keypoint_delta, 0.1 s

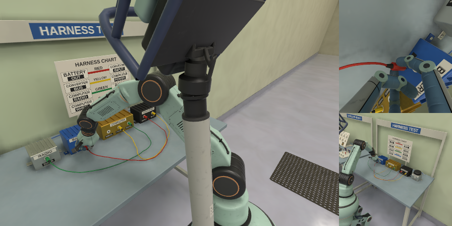R -405 590 724, -32 89 33, -61 -46 65, 20, tips 0 28 101, 16 1 143, -9 2 141. Base. Camera 638, 1 46 89, 100 -2 0

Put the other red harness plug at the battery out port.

R493500507490493509508507490t500500500i479498489m522498486 B500500500
